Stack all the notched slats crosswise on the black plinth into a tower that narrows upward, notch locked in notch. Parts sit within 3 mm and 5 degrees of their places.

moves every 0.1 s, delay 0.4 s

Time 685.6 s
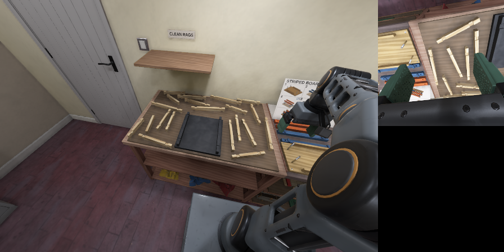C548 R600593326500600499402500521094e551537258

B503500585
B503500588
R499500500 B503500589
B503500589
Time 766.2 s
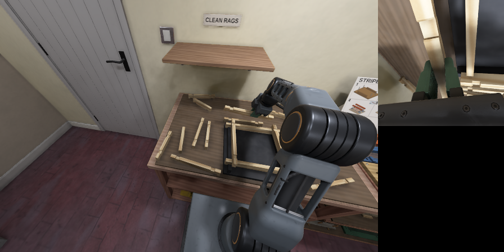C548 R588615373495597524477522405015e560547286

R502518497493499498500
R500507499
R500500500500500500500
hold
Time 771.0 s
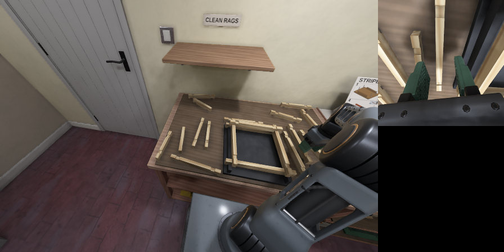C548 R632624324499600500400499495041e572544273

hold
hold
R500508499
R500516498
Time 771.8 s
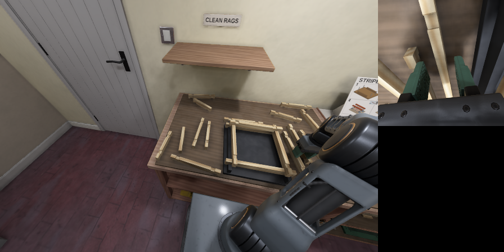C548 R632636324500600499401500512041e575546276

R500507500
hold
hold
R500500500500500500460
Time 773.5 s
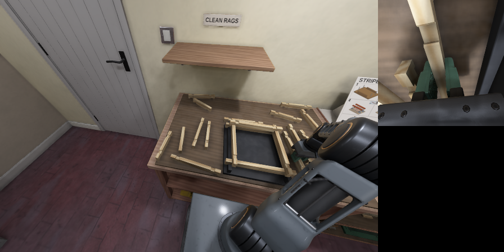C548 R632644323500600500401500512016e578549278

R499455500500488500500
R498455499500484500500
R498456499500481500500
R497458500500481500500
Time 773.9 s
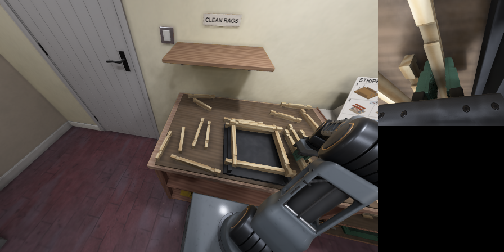C548 R632639323500600499401500511015e576547276

R497458500500481500500
R495459499500480500500
R494459498500480500500
R489460497500481500500
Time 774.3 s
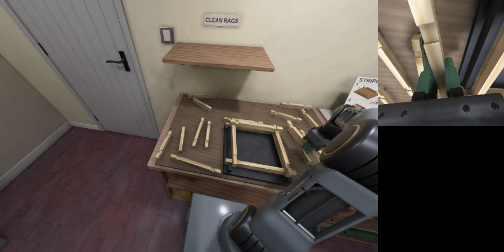C548 R631620323500600500401500490015e571543272

R483467496499481500500
R475486494500480500500
R469508493500481500500
R466521492500481501500
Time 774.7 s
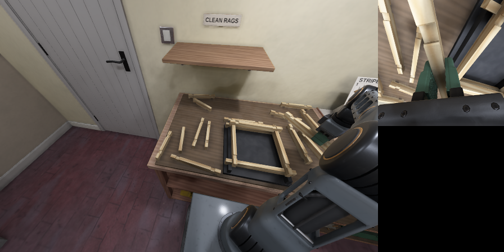C548 R629603323500600500408500462015e566541268

R466524492500481501500
R466524491500480500500
R466522490500481500500
R465520489500481500500
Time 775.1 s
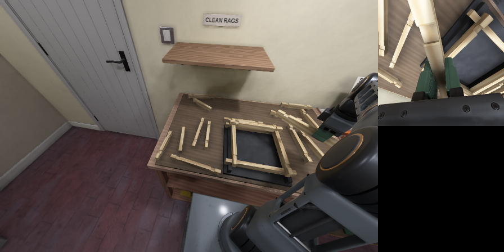C548 R620597320501600499422500438015e559539263

R464519488500480500500
R464518487500481500500
R466517488500482501500
R471518490500483501500
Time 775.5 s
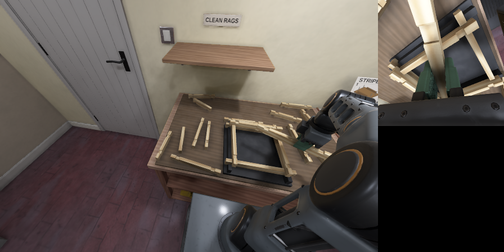C548 R606606317501600499442500418015e551537256

R478517492500486501500
R488511496
R496504499500498500500
hold
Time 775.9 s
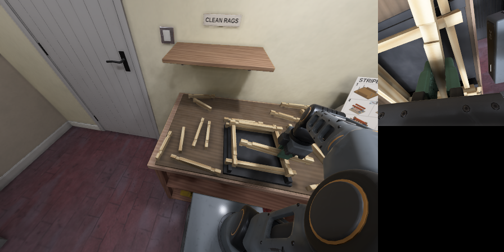C548 R591614311501600499467500406015e544537247

hold
R501506500
R501512501
R500514501
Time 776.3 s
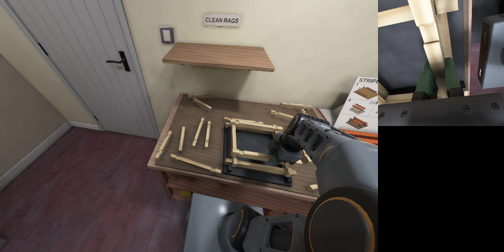C548 R585619309500600499479500402015e542537245

R500512500
R500510499
R501508500
R500505500
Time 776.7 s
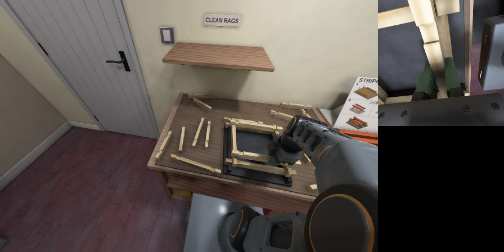C548 R585622309500600500480500402015e543537246

hold
hold
hold
R500500500500500500526
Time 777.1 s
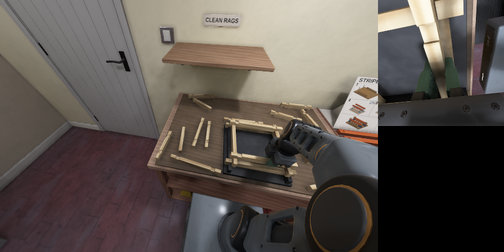C548 R585626309500600500479500402015e544537248

hold
hold
hold
hold
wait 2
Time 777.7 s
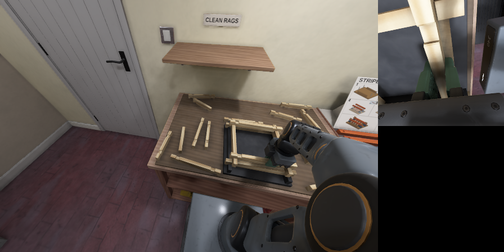C548 R585627310500600500479500402019e544537248

hold
R501493500500504500500
R502479501500510500500
R506469503500515500500
R512467506500517500500
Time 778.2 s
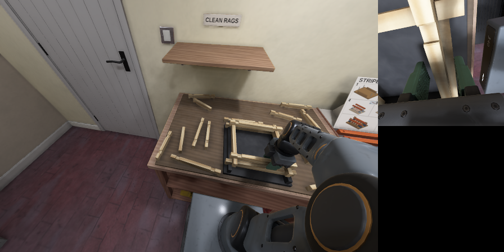C548 R585627310500600500479500402041e544537248

R520474509500519500500
R528486513500520500500
R534497516500520500500
R536504516499519500500
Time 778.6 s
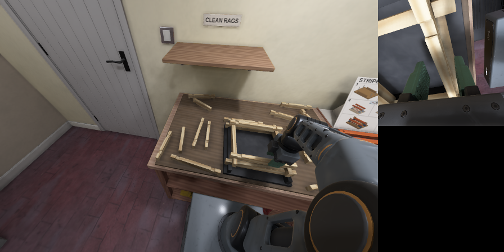C548 R586619310500600500467500405041e543537246

R536507516500519500500
R536508517500520500500
R535508517500520500500
R535508517500519499500
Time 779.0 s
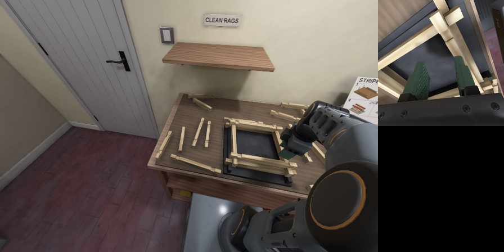C548 R597612315500600500442500418041e547537252

R535508517500519499500
R534508517500520500500
R534509518500520500500
R534509518501519499500
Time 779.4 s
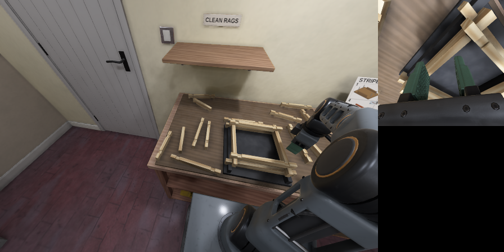C548 R612615322499600499422499438041e558539264

R535508518501519499500
R534508518500520499500
R532512517500520500500
R529518515500519500500
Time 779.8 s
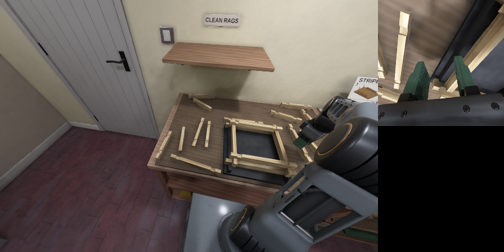C548 R626618329499600499407499463041e569544274

R522524511500518500500
R513530507500515499500
R505525503501510499500
R502513501
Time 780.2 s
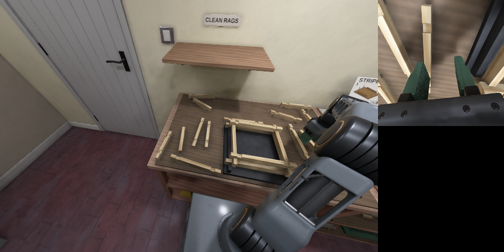C548 R640622337500600499400500490041e580552282

R500503500500501500500
hold
R499500500500500500500
R500504500
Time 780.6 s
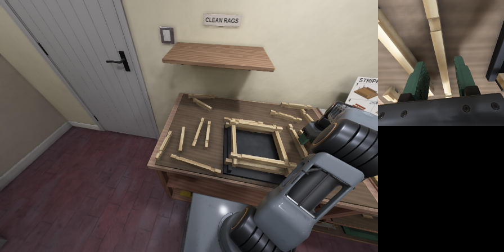C548 R647633340500600499401500512041e587558287

R500512500
R500518499
R499519499
R499516500
